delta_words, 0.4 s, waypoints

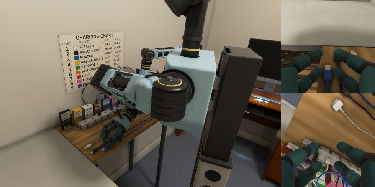R 32 435 1022, -8 100 0, -10 0 -99, 27, tips 19 -22 131, 19 22 131, -19 18 131, -19 -19 131. L -130 528 626, -59 42 -69, -76 -1 65, 17, tips 19 17 131, 19 -16 131, -19 -17 131, -19 17 131. Base. Camera 579, 2 42 91, 100 -5 0

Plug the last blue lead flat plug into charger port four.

R left 1 up 1 open 1i500500500r500500499 L right 2 down 3 away 2 tipnear 1 cw 1 close 1t500499500i500499499m500500500r500500500 B500500501
